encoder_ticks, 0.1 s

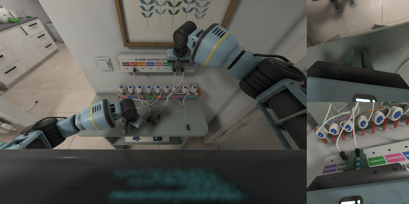R joints 98 18 -78 66 69 -86 46, 637 -127 268, 34 -1 -94, 0 100 -1, 12. L joints 61 30 -76 104 55 -90 42, 381 115 16, 0 0 -100, 46 89 0, 22. Torso joints 505. Base. Head 0 51. Camera 101 0 605, 64 0 -77, 0 -100 0
3163,2252,1157,2794,2829,1074,2572,12,2740,2391,1179,3228,2677,1024,2524,22,505,0,0,2048,2048,2624

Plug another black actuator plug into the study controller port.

3161,2243,1155,2766,2812,1103,2559,0,2759,2395,1196,3245,2704,996,2526,22,505,0,0,2048,2048,2622
